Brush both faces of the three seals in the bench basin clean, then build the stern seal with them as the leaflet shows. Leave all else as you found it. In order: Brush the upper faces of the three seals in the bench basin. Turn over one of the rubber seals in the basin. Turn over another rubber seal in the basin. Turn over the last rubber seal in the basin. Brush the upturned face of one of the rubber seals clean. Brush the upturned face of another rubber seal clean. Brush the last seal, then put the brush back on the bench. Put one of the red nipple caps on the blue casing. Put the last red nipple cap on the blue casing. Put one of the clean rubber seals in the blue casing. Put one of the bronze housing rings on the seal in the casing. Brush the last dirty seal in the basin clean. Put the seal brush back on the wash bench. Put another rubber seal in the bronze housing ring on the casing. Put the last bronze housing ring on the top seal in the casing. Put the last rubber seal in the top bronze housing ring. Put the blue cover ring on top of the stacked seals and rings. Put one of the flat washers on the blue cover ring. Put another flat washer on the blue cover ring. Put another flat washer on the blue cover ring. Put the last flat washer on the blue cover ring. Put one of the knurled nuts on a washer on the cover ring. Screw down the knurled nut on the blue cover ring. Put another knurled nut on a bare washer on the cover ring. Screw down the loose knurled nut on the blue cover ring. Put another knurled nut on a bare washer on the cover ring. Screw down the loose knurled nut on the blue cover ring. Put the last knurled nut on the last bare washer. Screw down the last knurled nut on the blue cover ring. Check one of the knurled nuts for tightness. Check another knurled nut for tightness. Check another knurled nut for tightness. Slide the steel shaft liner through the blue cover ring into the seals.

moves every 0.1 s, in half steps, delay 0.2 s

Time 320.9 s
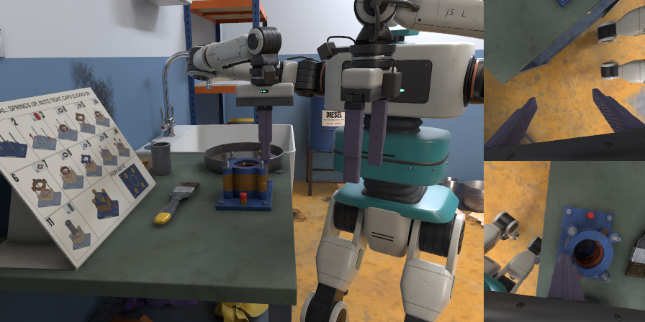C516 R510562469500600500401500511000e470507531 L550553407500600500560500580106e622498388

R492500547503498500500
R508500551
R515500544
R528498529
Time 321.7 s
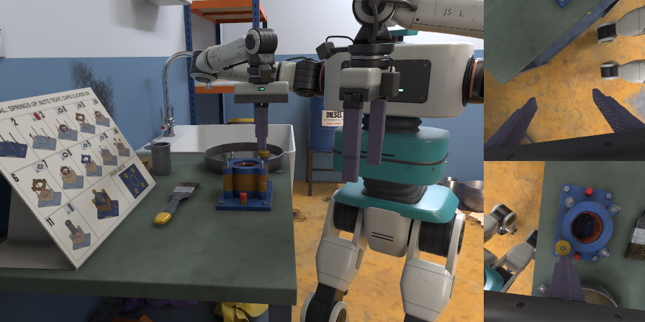C516 R511562481499600500401499511000e471509544 L550552407500600500560500580106e621498389

R508500453
R492500446
R482500453
R469500471
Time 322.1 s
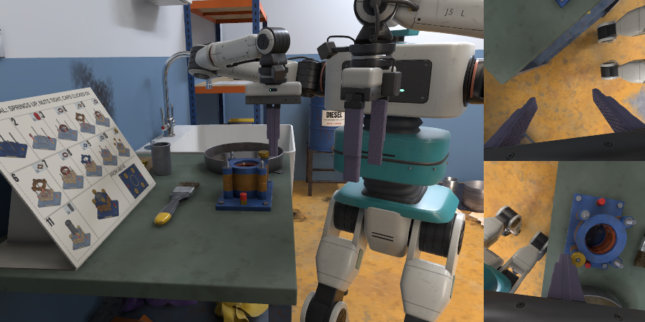C516 R516562475500600501401500510000e470506534 L550552407500600500560500580106e621499389

R452500488
R445500506
R453498518
R474500533
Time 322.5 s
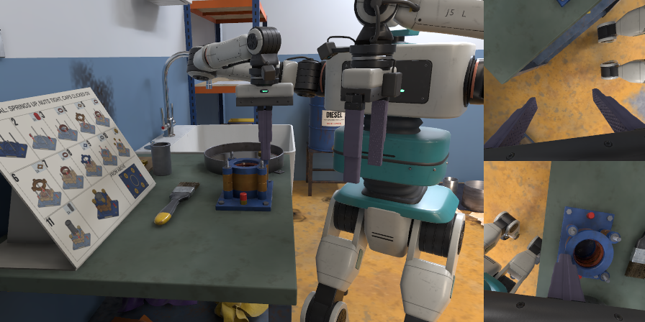C516 R510562469501600499401501511000e470507532 L550553407500600500560500580106e622498388

R492500547
R506500552
R513498545
R528498529
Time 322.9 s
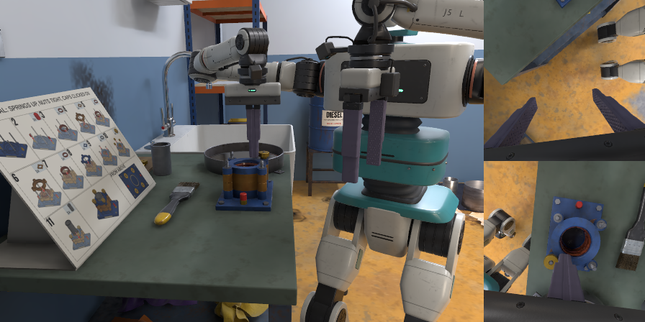C516 R504562476500600499401500511000e470509540 L550553407500600500560500580106e621499388

R544498516
R541484513
R534472512
R513478507
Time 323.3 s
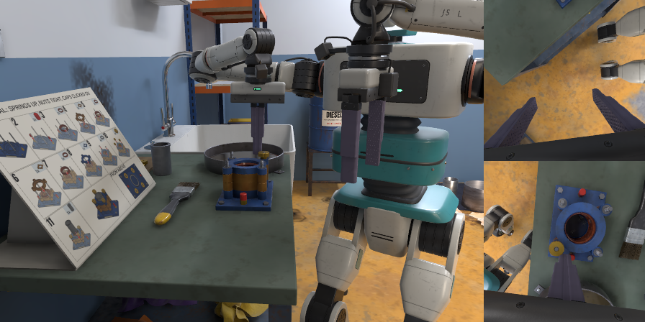C516 R508562482498600500401498512000e471509544 L549553407500600500560499580106e621499388

R499494504
hold
hold
R467486518500492500510e508502534
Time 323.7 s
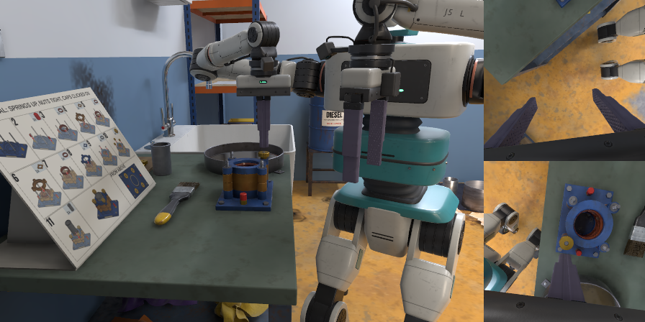C516 R511558483500600500401500511000e471508544 L550553407500600500560500580106e622499388

R433474537500482500514e514510570
R416482548500476500500
R409494549500476500521
R406500552501476501500
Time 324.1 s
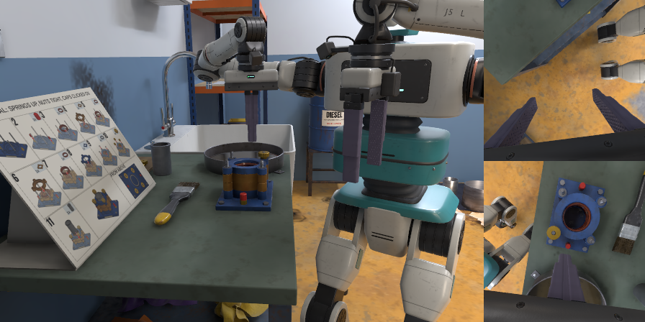C516 R501554488500600499400500501000e472509552 L550552407500600500560500580106e622498388

R406502552501474501511
R406504552501474501500
R406508552501474501503
R404510551500474503500
